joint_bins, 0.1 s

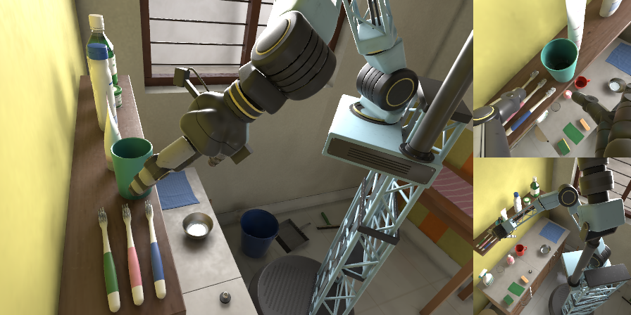R joints -38 38 50 99 104 -62 38, 410 694 1469, 58 19 -79, -2 -97 -24, 85, tips 0 -61 176, 30 125 157, 0 47 177, -30 124 157. Torso joints 872. Camera 177 1021 1787, 26 -78 -57, -91 -40 13

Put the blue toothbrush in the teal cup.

127 133 129 119 138 123 129 112 128 130 128 128 128 128 128 125 123 128 128 128 128
